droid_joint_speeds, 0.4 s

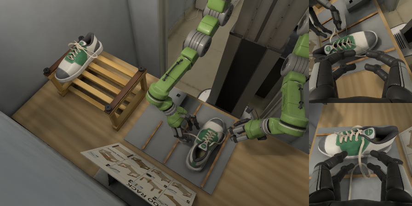R joints 3 -16 74 35 81 -115 39, 508 -50 91, 1 68 -74, 100 -2 0, 53, tips 19 -38 147, 18 31 147, -18 24 147, -18 -25 147. L joints 8 -43 81 70 85 -132 26, 415 102 129, 7 -57 -82, -90 32 -30, 20, tips 18 18 131, 18 -18 131, -18 -18 131, -18 18 131. Torso joints 749. Base. Camera 880 50 1024, -39 -30 -87, -55 84 -4

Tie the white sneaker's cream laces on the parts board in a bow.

[-0.01, 0.01, -0.02, 0.00, -0.01, 0.01, -0.01, 0.58, 0.000, 0.000, 0.000, 0.000, 0.000, 0.000, 0.000, 0.000, 0.000, 0.000, 0.000, 0.000, -0.22, 0.08, 0.14, -0.17, -0.20, -0.11, 0.36, 0.84, 0.000, 0.000, 0.000, 0.000, 0.000, 0.000, 0.000, 0.000, 0.000, 0.000, 0.000, 0.000, 0.000, 0.000, 0.000, 0.000]
